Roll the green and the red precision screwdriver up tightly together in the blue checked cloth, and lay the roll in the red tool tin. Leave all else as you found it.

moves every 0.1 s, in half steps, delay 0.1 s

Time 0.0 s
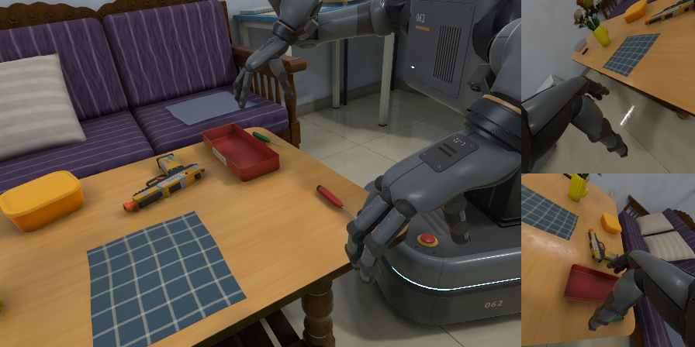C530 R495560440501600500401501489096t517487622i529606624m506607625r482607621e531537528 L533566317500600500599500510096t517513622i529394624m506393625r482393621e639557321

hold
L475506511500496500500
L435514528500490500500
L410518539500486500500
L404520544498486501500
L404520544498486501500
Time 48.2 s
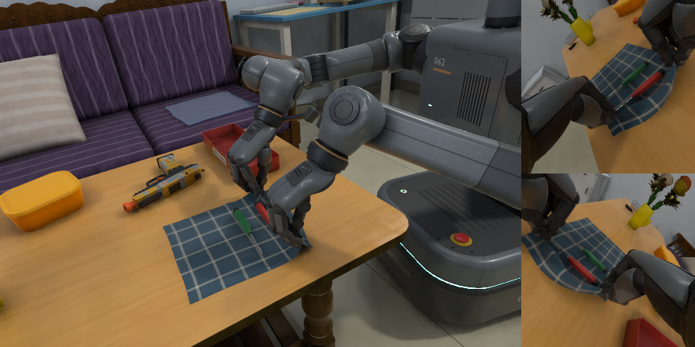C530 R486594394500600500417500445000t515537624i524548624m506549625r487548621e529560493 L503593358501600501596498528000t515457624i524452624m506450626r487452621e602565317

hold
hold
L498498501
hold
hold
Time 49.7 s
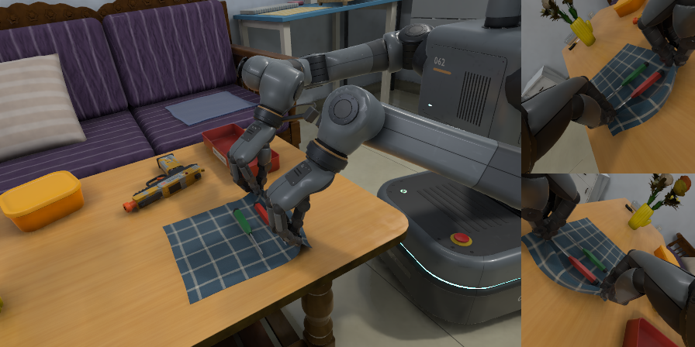C530 R486594394500600500417500445000t515537624i524548624m506549625r487548621e529560493 L503593359501600501596498528000t515457624i524452624m506450626r487452621e602565317

R475488495 L480488483498500501500e493488501
R469488492 L475488479
R469492492502500499500 L473494481500500503500
R470496489 L470496483
R471498488e501500476 L469500484
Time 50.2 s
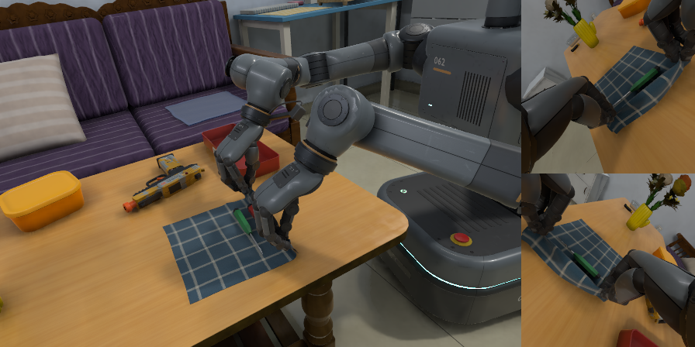C530 R479592392501600500417501445000t515537624i524548624m506549625r487548621e529558489 L497591354500600501596500528000t515457623i524452624m506450626r487452621e600563318

R470502486e502504475 L467502486
R468504487 L467502486
R470504486 L467504486
R470508486 L469508484
R473512486 L470510486
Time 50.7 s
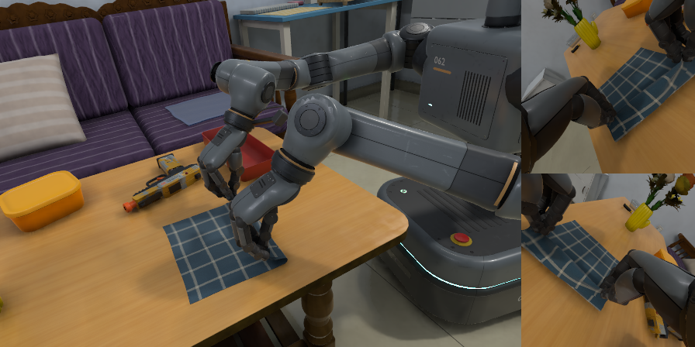C530 R471593388501600501417501445000t515537624i524548624m506549625r487548621e529558482 L488592350500600501596500528000t515457623i524452624m506450626r487452621e594564321

R475516489 L474514488
R479518491 L479522491
R486522493 L484524493
R492516496 L491518495
hold
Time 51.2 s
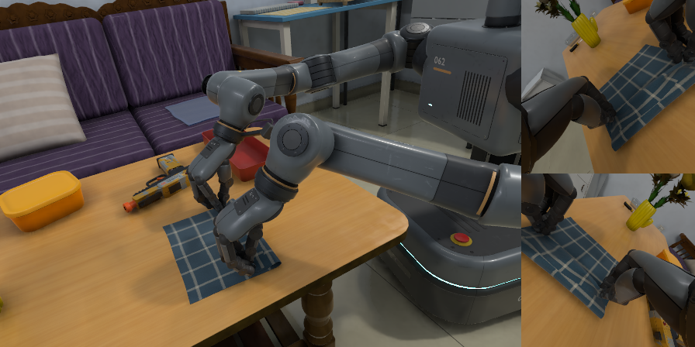C530 R466598386501600501417501445000t515537624i524548624m506549625r487548621e530558476 L482597347500600501596500528000t515457623i524452624m506450626r487452621e590566323

hold
hold
hold
hold
hold
hold
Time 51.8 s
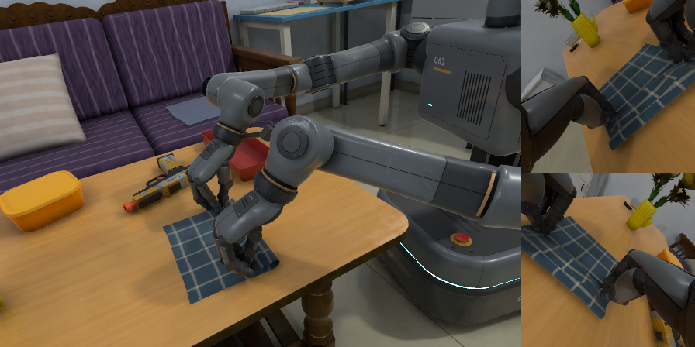C530 R466598386501600500417501445000t515537624i524548624m506549625r487548621e530558476 L482597347500600501596500528000t515457623i524452624m506450626r487452621e590566323

hold
hold
hold
hold
hold
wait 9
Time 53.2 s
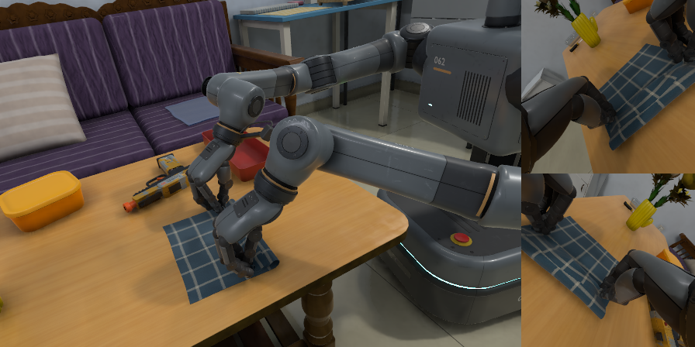C530 R466598386501600500417501445000t515537624i524548624m506549625r487548621e530558476 L482597347500600501596500528000t515457623i524452624m506450626r487452621e590566323

hold
Rt506534484i499483491m500490494r500501500 Lt506470485i499517492m500511494r500499500
Rt504521492i500494497m500498497r499506500 Lt504484492i500503498m500502496r499494500
Rt502502498i501509501m500509500r499510500 Lt502503499i501493500m500491500r499488500
Rt502494499i501513501m500512500r499514501 Lt501512501i501488501m500490499r499490500
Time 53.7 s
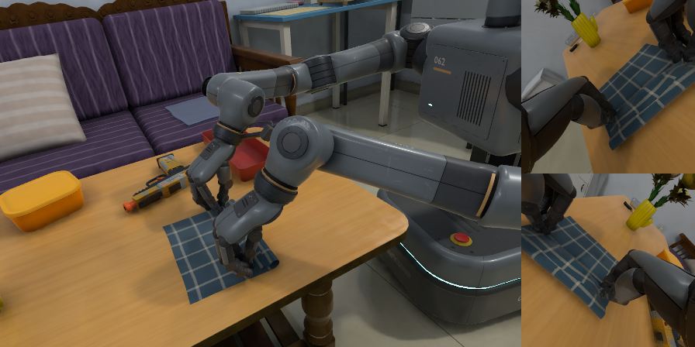C530 R466598386501600500417501445000t515538624i524549624m506550625r487549621e530558476 L482597347500600501596500528000t515457623i524450625m506449626r487451621e590566323

Rt502492500i501515501m500511500r499508500 Lt502514501i501488501m500490499r499492500
Ri501508500m500506500r500505500 L500498503t501510501i501493500r500495500
Ri500502499 Lt500503500m500498500
Rt499500500i500498499
R500492500m500499500 L500494500
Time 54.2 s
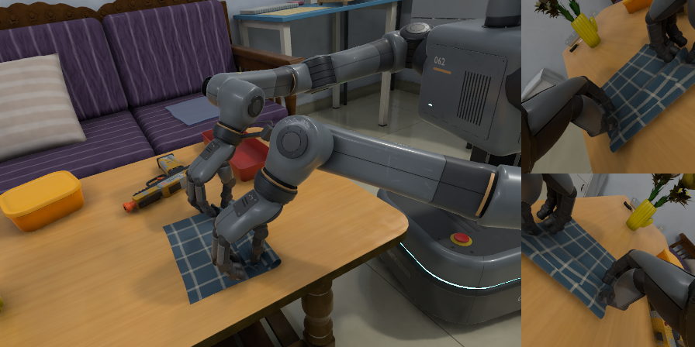C530 R466598386501600500417501445015t517531624i525563625m506563625r486562621e530558476 L482597348500600501596500528015t517469624i525438625m506437624r486438621e590566324

R501480502 L500480500
R501468502 L500468500
R500464500 L500462500
R500472500 L500470500
R500486500 L500486500
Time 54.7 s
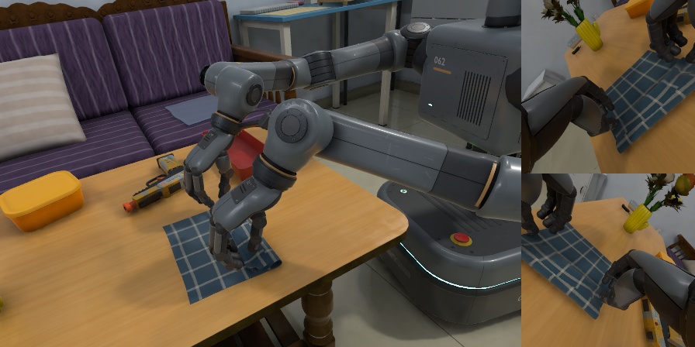C530 R466592386501600500417501445014t516532623i525562624m506562625r486562621e530556476 L482590347499600501596500528015t517469624i525438625m506438624r486438621e589564324

R500496500
R502500499 L502500499
hold
Rt511483500i501508500m500507499r499508500
Rt510470501i501512502m500509501r499511502
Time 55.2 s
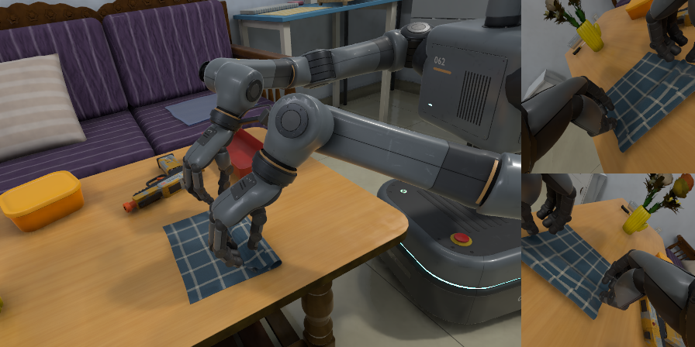C530 R466590386501600500417501445015t517531623i525562624m506562625r486563621e530555475 L482589347500600501596500528015t517469624i525438625m506438624r486438621e589563323

Rt511470501i501514502m500514504r499514503
Rt513475498i501514501m500514503r499514502
Rt514479495i501514500m500514502r499514501
Rt514481492i501514499m500515501r499514500
Rt514483491i501514499m500515501r499514499
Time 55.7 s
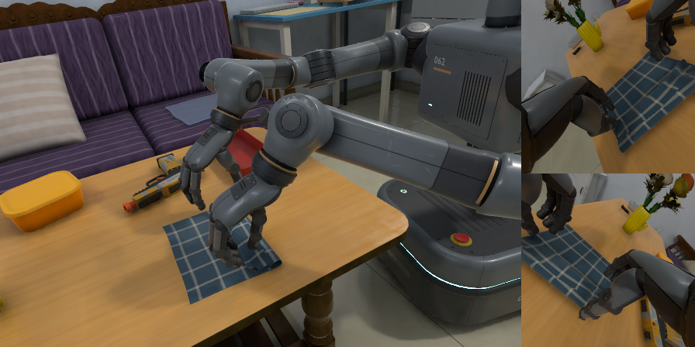C530 R466591386501600500417501445078t538490622i527585626m506583628r484585624e530555475 L482589347500600501596500528015t517469624i525438625m506438624r486438621e589563323

Rt514490492i501514498m500515500r499514498
Rt515495493i501514497m500515498r499514497
Rt515499494i501514496m500515498r499514497
Rt515500494i501514495m500515497r499514496
Rt514502494i501513495m500515496r499514495
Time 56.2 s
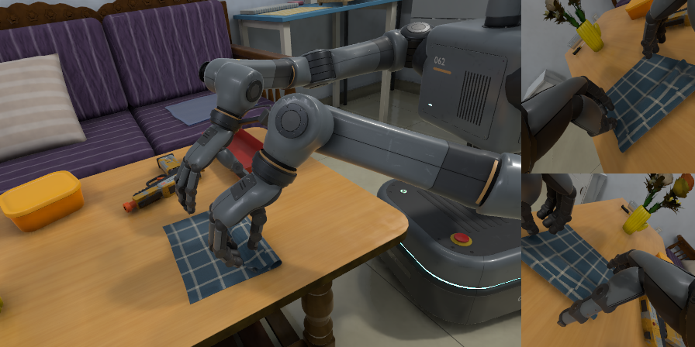C530 R466591386501600500417501445096t562477610i529608622m506608627r482607621e530555475 L482589347500600501596500528015t517469624i525438625m506438624r486438621e589563323

Rt514501492i501511494m500515494r499514494
R509502498497502503500t513500491i501508495m500514494r499513493 L511492491
R527506495495504507500t513501491i501505496m500514493r499513492 L539476472498500504500
R543510492493506511500t513503491m500514492r499512491 L563466457498500507500
R549510490492506512500t512503491m500513492r499512491 L573470450498500507500e588472455
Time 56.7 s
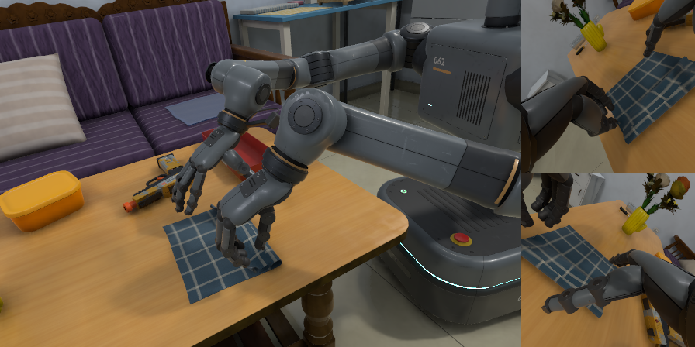C530 R469592385497600498416497447096t584480598i531619617m506631618r480629610e529556478 L487586344498600500596502528015t517469624i525438625m506438624r486438621e593563321

R549514493493506511500t512504490i501506496m500513490r499511490 L574474448498500507500e590468461
R549512493493506511500t511504490m500511491r499509491 L576476447498500507500
R549512493495506512500t511505489i501506496m500509492e501518517 L573478450498500507500
R548512491495506512500t510505489i501505496m500506495 L569482452498500507500
R549512490493506511500t509505488i501505496m500504496 L565484456498500507500
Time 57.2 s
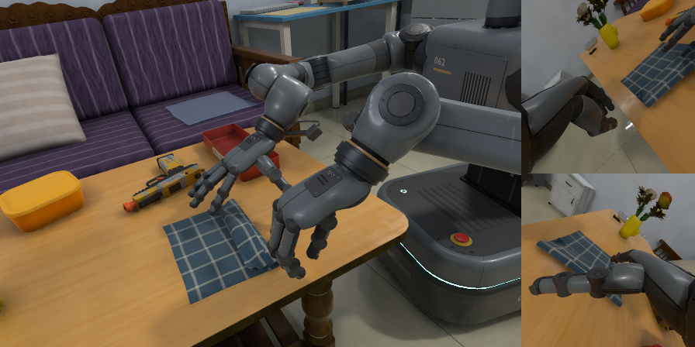C530 R481594383487599492414485452096t601486584i531623615m506649605r478643598e529560486 L505580331491600498595509528015t517469624i525438625m506438624r486438621e618554312

R549512490493506511500t509506488i501505496 L557484462498500504500
R548514491495506512500t508506488 L542486472498500501500
R540518492495506509500t508506488i501505496 L520494486
R533522493496504508500t507506487i501505496 L505498496500500500500
R522526495t506506487i501505496
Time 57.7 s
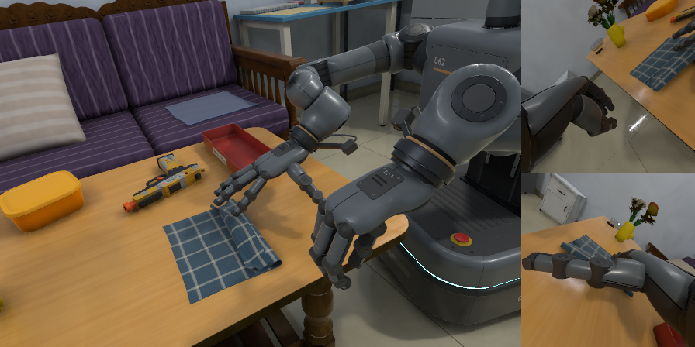C530 R493598380476596487413473458096t615495565i531626612m506653601r478644597e529563487 L517577323487599497595514528015t517469624i525438625m506438624r486438621e636540312

R514528498500500503500t505504485i501505496
R506532500t504504485i501505496 L500500500
R502528499t504505486i501505496
Rt503505489i501505496 L502500499
R500502500i501505495
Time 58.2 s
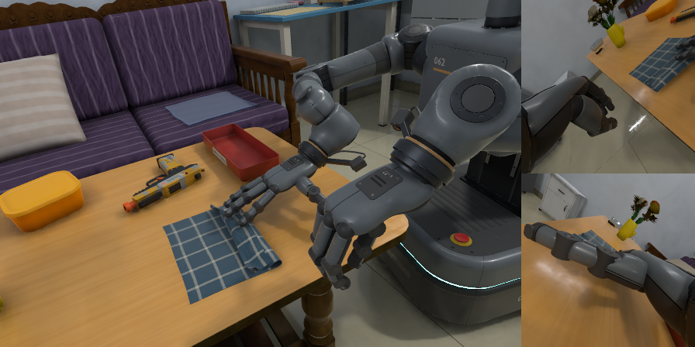C530 R497606380473595487414470459096t624509542i532633607m506653601r478644597e530566487 L517577323487599497595514528015t517469624i525438625m506438624r486438621e636540312

Ri501504495
R500500500i501504495
Rt500500499i501506493
Rt500500499
hold
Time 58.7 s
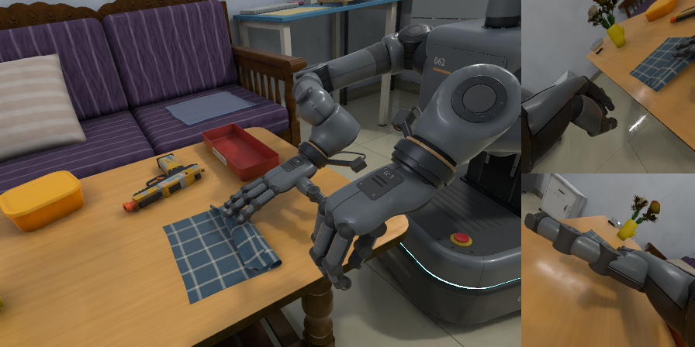C530 R497606380473595487414470459096t625509536i533641598m506653601r478644597e530566487 L517577322487599497595514528015t517469624i525438625m506438624r486438621e636540312

hold
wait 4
L498500501
hold
hold
R501516502498500501500
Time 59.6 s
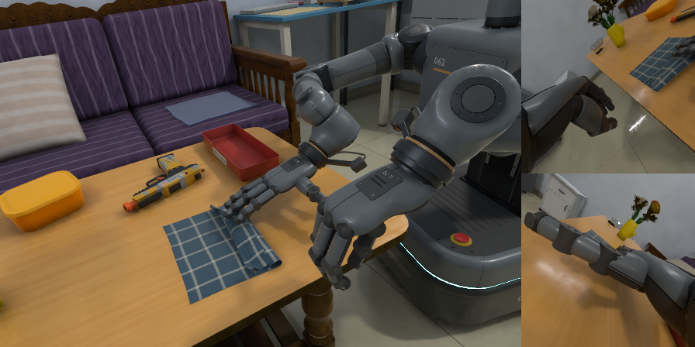C530 R497606380473595487414470459096t625509536i533643597m506653601r478644597e530566487 L517577322487599497595514528015t517469624i525438625m506438624r486438621e636540312

R503534503498500504500
R503534503e500500500
R499524498e497490497
R484520493498500501500e499496490
R467522483498500501500e501502483
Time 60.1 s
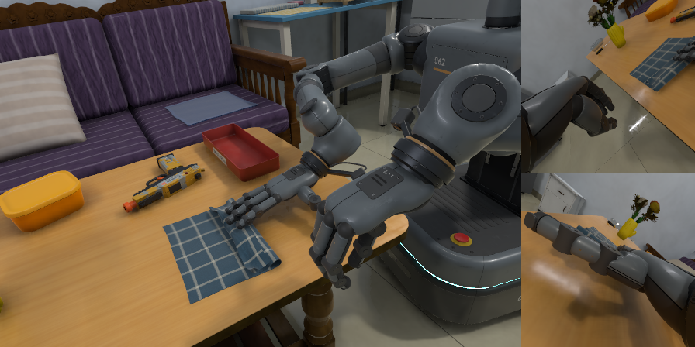C530 R496611380470594486415467460096t625509536i534645594m506654600r478646595e530567487 L517577323487599497595514528015t517469624i525438625m506438624r486438621e636540312

R459522479500500503500e499490474 L500502500
R458520481500500503500i500497504e498482473
R458516481
R458512481
R458508481500500497500
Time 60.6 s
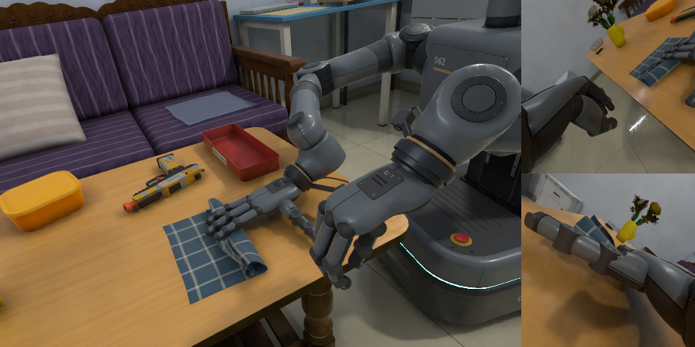C530 R485614374466593484416462460096t625509536i534646593m506653601r478646595e530564481 L517577323487599497595514528015t517469624i525438625m506438624r486438621e636540312

R457506483i499496504
R457506483
R460502484e503488466
R474488488i500500501e499474474
R493474495i500501500e496470493
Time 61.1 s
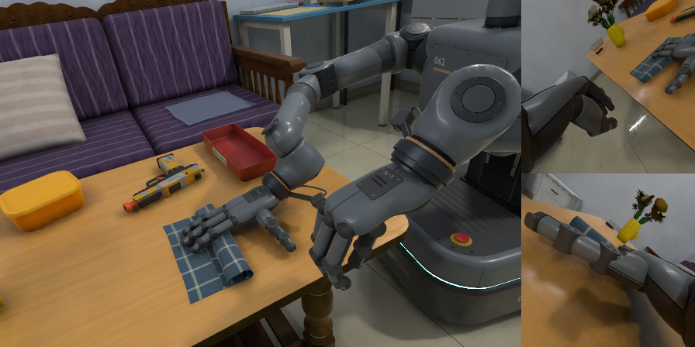C530 R475615370467593484416463460096t625509536i533642597m506653601r478645596e531563474 L517577323487599497595514528015t517469624i525438625m506438624r486438621e636540312

R521466509500500497500e493478514
R545470522502500493500
R558472529504500492500
R560474528505500491500
R540484516
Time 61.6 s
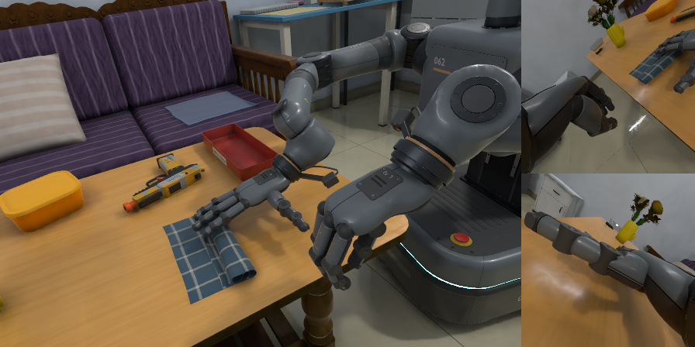C530 R484607374471595486415467459096t625509536i533643597m506653601r478644597e529557478 L517577323487599497595514528015t517469624i525438625m506438624r486438621e636540312

hold
L500500500
hold
R500502500
R501518502498500501500
R503534500498500504500
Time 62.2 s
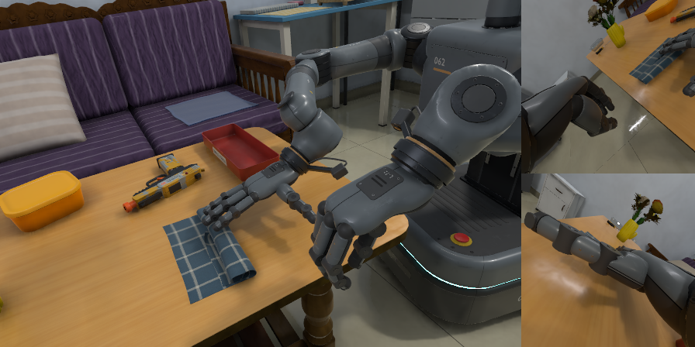C530 R487606375473595487414470459096t625509536i533643597m506653601r478644597e529555481 L517577323487599497595514528015t517469624i525438625m506438624r486438621e636540312

R503534500
R499522498
R484520493500500500500i500499500
R466522487498500501500
R459522482498500504500i500497503r500497504
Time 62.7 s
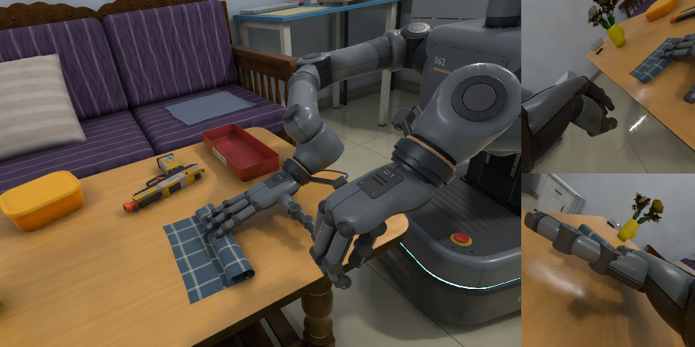C530 R487611375470594485415466460096t625509536i534644595m506654600r478646594e529558480 L517577323487599497595514528015t517469624i525438625m506438624r486438621e636540312

R458520481500500503500i499494507r501495506
R458514481500500500500r501494507
R456512482i499495506r501495506
R456512482r500497504
R459510482i500498503r500499501
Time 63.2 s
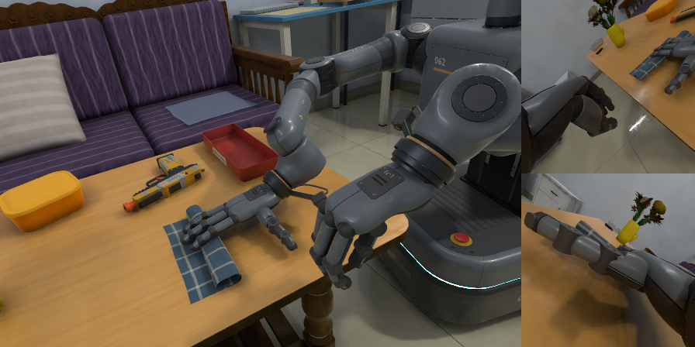C530 R475614369466593484417462460096t625509536i533643596m506653601r478645596e531559472 L517577323487599497595514528015t517469624i525438625m506438624r486438621e636540312

R459508482i500500501
R460504484i500501499r500500499
R473490489r500501499
R490476498
R521468509500500497500e491494526
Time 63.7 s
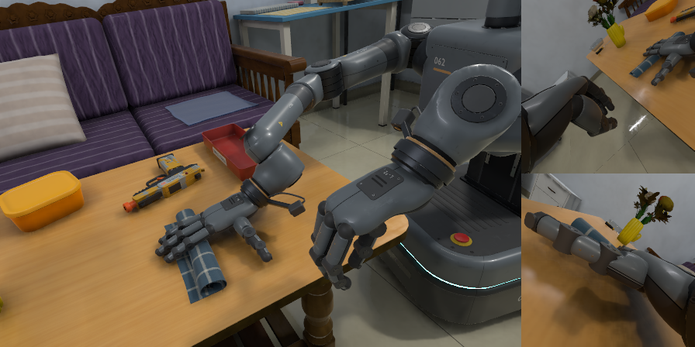C530 R465615365467593484416463460096t625509536i533643596m506653601r478644597e534559463 L517577322487599497595514528015t517469624i525438625m506438624r486438621e636540312

R545470522502500493500e483490543
R558474529504500492500e483484548
R560474528504500492500e486482543
R540484519e493492529
R515494506502500496500
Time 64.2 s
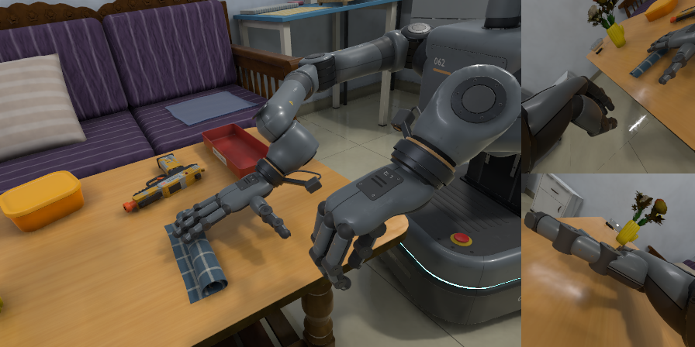C530 R474607369471595486415467459096t625509536i533643596m506653601r478644597e530556474 L517577323487599497595514528015t517469624i525438625m506438624r486438621e636540312

hold
hold
R496514498500500503500
R493530498
R495534497
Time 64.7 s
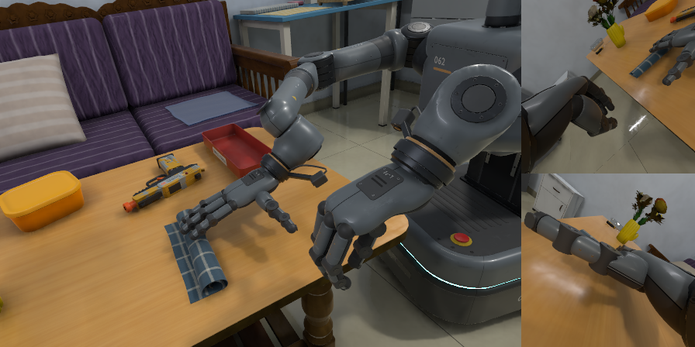C530 R477606370473595486414470459096t625509536i533643596m506653601r478644597e530556474 L517577323487599497595514528015t517469624i525438625m506438624r486438621e636540312

R496522498498500501500
R486520496498500501500
R475520489500500503500
R467520486500500503500r500498503
R463520484498500501500i500497504r500496504
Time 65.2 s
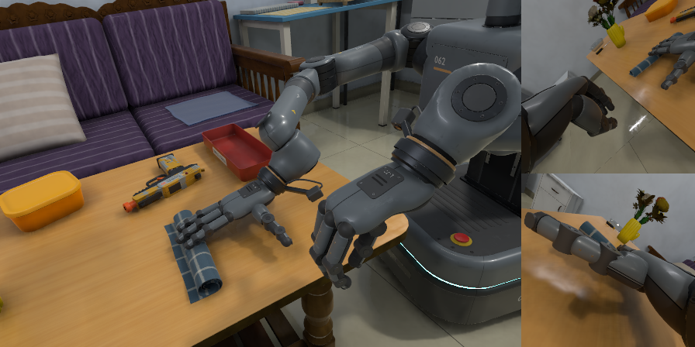C530 R473612368469594485415465460096t625509536i534645593m506654600r478647594e531559471 L517577323487599497595514528015t517469624i525438625m506438624r486438621e636540312

R460518484498500501500r500497503
R462518482
R462514482r500499502
R463510484i500497503e519494448
R468504487
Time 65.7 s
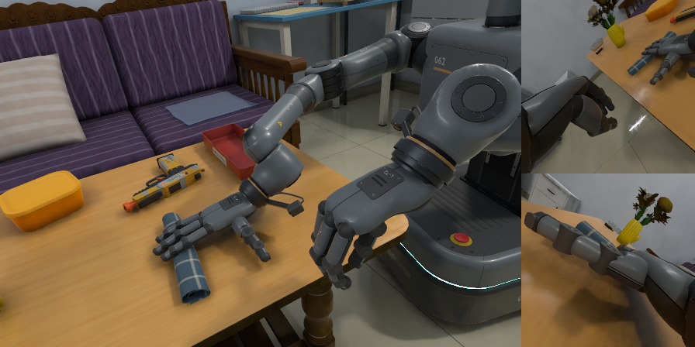C530 R463614363466593484416462460096t625509536i534645593m506653601r478646595e534560462 L517577323487599497595514528015t517469624i525438625m506438624r486438621e636540312

R477494491
R492478496
R505462503502500496500
R524448513504500492500
R537444519505500491500
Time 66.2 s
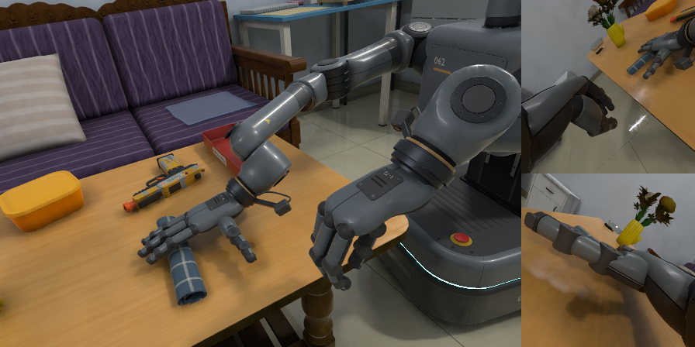C530 R459610362468593484416465460096t625509536i533643596m506653601r478644597e536557457 L517577322487599497595514528015t517469624i525438625m506438624r486438621e636540312

R528462515504500492500
R512486505
hold
hold
hold
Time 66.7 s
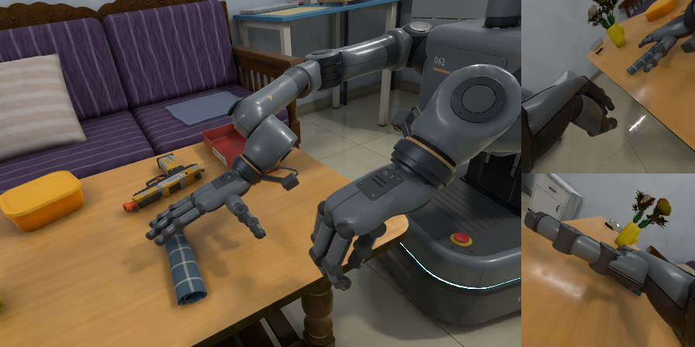C530 R464603364473595487414470459096t625509536i533643596m506653601r478644597e533553463 L517577322487599497595514528015t517469624i525438625m506438624r486438621e636540312

Lt500504501i501493502m500497501r500501499
Lt500518502i502479503m500486502r501510493
R502500499 Lt500532501i503467501m500474503r501522474
Lt500536498i503468498m500464500r501520459
R500500500 Lt500527496i502479496m500473499r500511460
Li501488497m500481497r500502476
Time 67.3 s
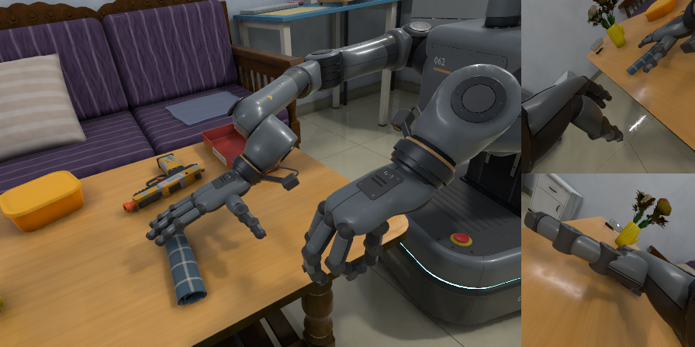C530 R465603364473595487414470459096t625509536i533643596m506653601r478644597e533553463 L517577323487599497595514528074t517498625i528405627m506412628r487459594e636540312

Lr500500490
Lr500499495
Lr500499496
R502494506 L498500501t500492502i500502501m500503500
R513470531500504500500 L490502506t500486502i499508501m500508500
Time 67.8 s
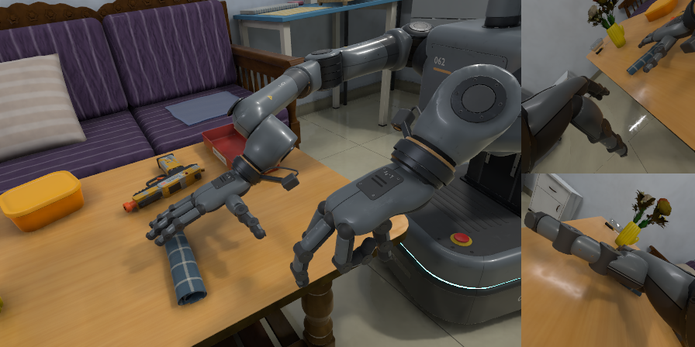C530 R464603364473595487414470459096t625509536i533643596m506653601r478644597e533553463 L517577323487599497595514528096t516512622i529395624m506393625r487461568e636540312

R523444562502508499500 L476502512i499511501m500512500
R530432579502508496500 L470504517502498499500t500489500i499511500m500512500
R533434582502508496500 L466504518500498497500t500492499i499510499m500512500
R534442584503508495500 L460506523500498497500t500497500i500503500m500505500
R535450585503510495500e500476584 L449508530500496497500t500498500i500504500m500505500
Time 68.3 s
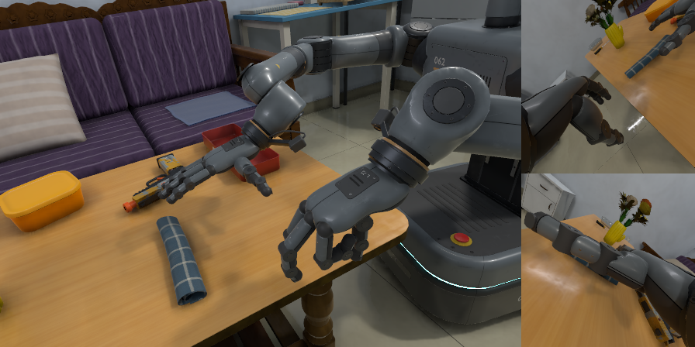C530 R469591377473596488412471463096t625509536i533643596m506653601r478644597e529545481 L512578325488599497595513529072t517496624i528409625m506407625r487460567e628549311

R537460591503510495500 L436510536500496497500t500496500i500501500m500501500
R540470594502510493500 L424510540502496496500t501488500i500505500m500504500r500499498
R540474597502510493500 L416510547502496496500t500499500i500500499m500501500r500499500
R540476600503510495500 L410512552502494496500t500503500i500500499m500501500r500500501
R540478600503510495500 L407512552500494497500i500499500
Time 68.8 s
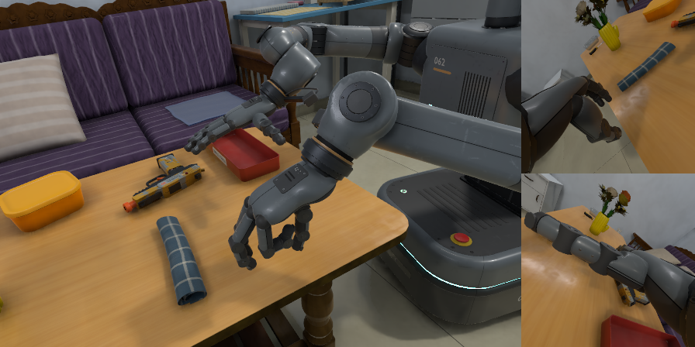C530 R479580401476597491408474471096t625509536i533643596m506653601r478644597e530539504 L496580334491600498594509532057t517487624i527415625m506413625r487460566e604560316

R540478597502512493500 L409512550500494497500
R541478599504512492500 L409512547502494496500
R541476599503510495500 L409512547502494496500
R541476599503510495500 L408512549502494499500
R540478600502510493500 L409514550502494499500
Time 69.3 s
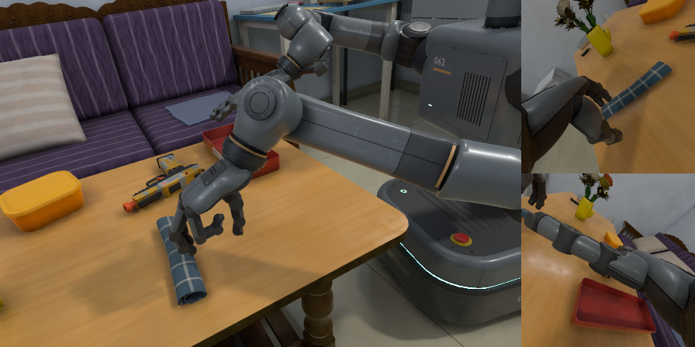C530 R491573430479598495404478481096t625509536i533643596m506653601r478644597e540534526 L469583349497600499593503537062t517492624i527414625m506414625r487460567e577561333

R538478598502510493500 L412518548502496499500
R538478596502510493500 L418520543502496499500e437464608
R538478596502510493500 L448514525500496500500e459468576
R538478598500510494500
R541476599502512496500
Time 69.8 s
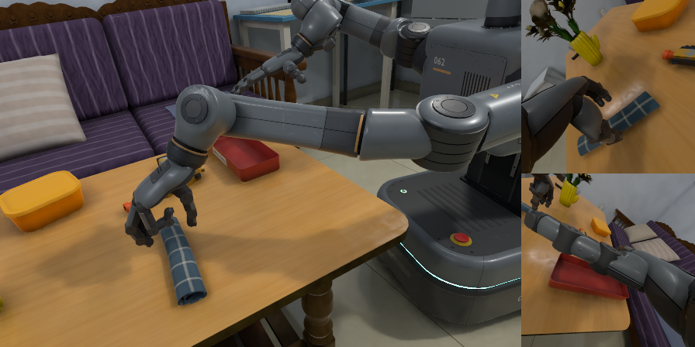C530 R500568454483598497402483488096t625509536i533643596m506653601r478644597e560528546 L449587360501600501591499541062t517492624i527414625m506414625r487460567e560553358

R541476599502512496500
R540476600500510494500
R540476600500510494500
R541476602500510494500e636494506 L498500501
R540478600500512494500
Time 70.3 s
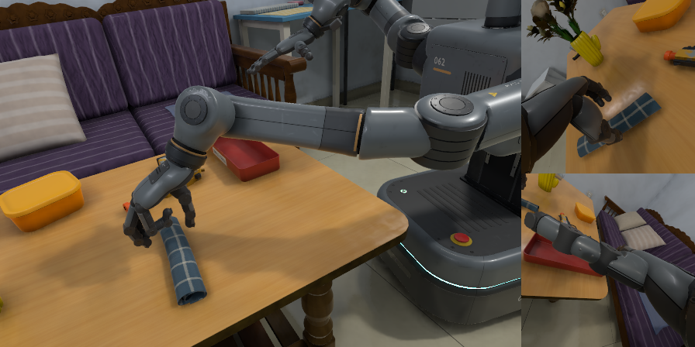C530 R511562480486599499401486498096t625509536i533643596m506653601r478644597e595522557 L448588360500600500591500541062t517492624i527414625m506414625r487460567e560554358

R538478596500510494500
R536478590500510494500
R533480582500510494500e572532492
R528484571500508494500e543546501
R515490542e517534504 L502500499
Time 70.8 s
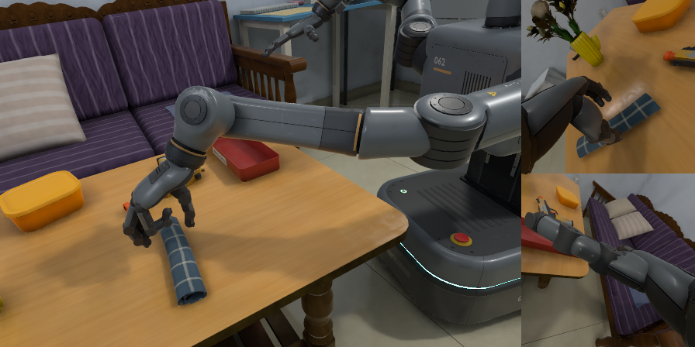C530 R522555508491600500401491508096t625509536i533643596m506653601r478644597e624527554 L448588360500600501591500541062t517492624i527414625m506414625r487460567e560554358

hold
R500500500
hold
hold
hold
hold
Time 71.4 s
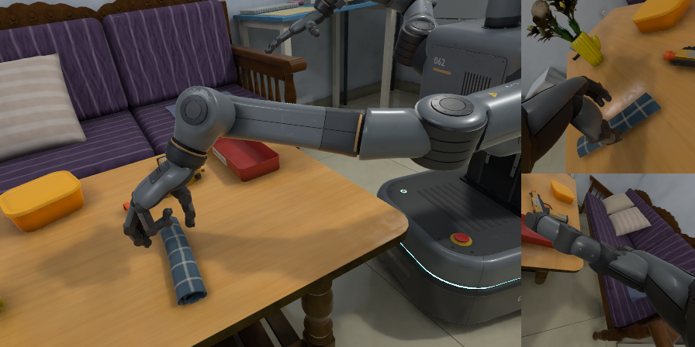C530 R524554513492600501401492510096t625509536i533643596m506653601r478644597e626531555 L448588360500600500591500541062t517492624i527414625m506414625r487460567e560554358

R502500499
R503500500e500508503 L498500501
hold
hold
hold
L503518497498502501500
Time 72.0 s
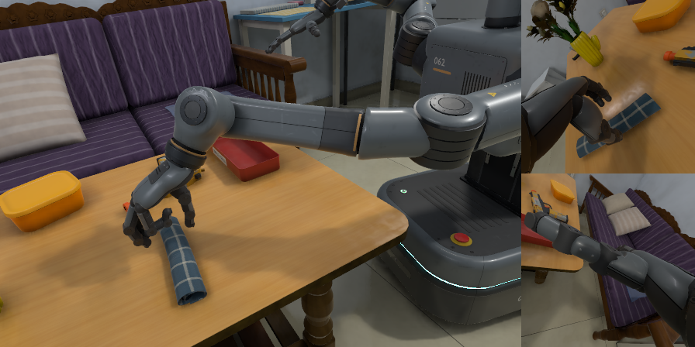C530 R524554513492600501401492510096t625509536i533643596m506653601r478644597e626532555 L448588360500600500591500541062t517492624i527414625m506414625r487460567e560554358

L503534495
L502542493498502501500
L502534496
L502530499
L500522500
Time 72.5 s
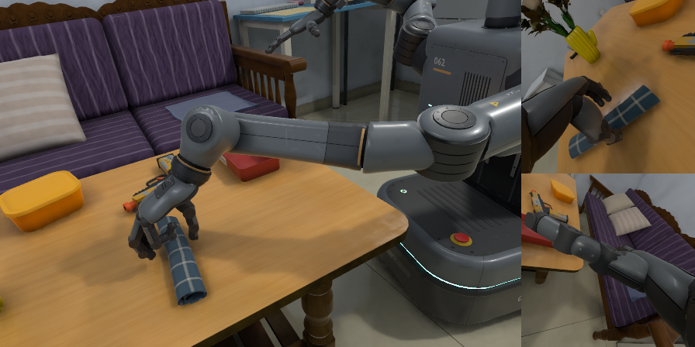C530 R524554513492600501401492510096t625509536i533643596m506653601r478644597e626532555 L448594360499600499592501540062t517492624i527414625m506414625r487460567e561558356

L498514501
L500504500
hold
hold
L500502500t500498500i500503500m500503500
L500500500t500492500i499508500m500508500
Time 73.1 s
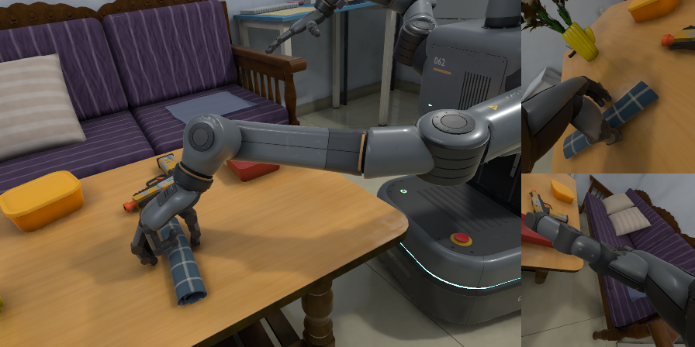C530 R524554513492600501401492510096t625509536i533643596m506653601r478644597e626532555 L448598360499600499592501540062t517492624i527414625m506414625r487460567e561559356

Lt500488500i499512500m500512500
Lt500489500i499512500m500512500
L500500497t500490500i499512500m500512500
Lt500490500i499512500m500512500
R499500498 Lt500490500i499506500m500508500
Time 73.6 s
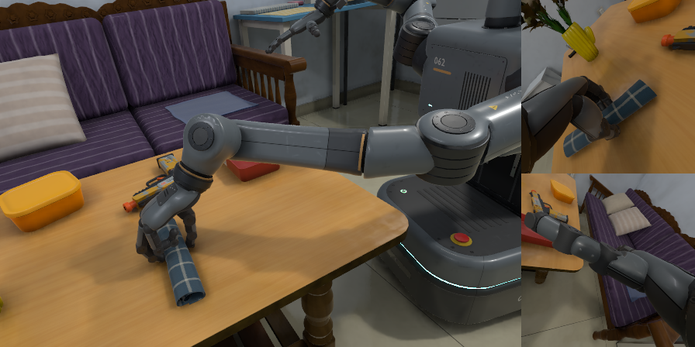C530 R524554513492600501401492510096t625509536i533643596m506653601r478644597e626532555 L448598360499600499592501540039t517482624i526427625m506427625r487460567e561559356

Lt500501499i500502499m500507499
Lt501496499i500505499m500504499
Lt501493498i499507499m500504498r500500498
Lt501487498i499508499m500505498r500500497
Lt501488498i500506499m500505498r500500497
